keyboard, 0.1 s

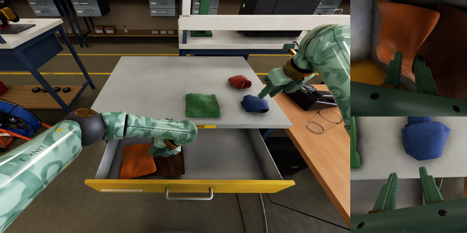R 342 319 389, 0 95 31, 98 -5 18, 34. L -94 538 263, -63 78 0, 78 63 0, 20. Base. Head 0 49. Camera 1261, 0 75 66, 100 0 0

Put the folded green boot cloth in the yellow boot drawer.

L> d6 r14 l2
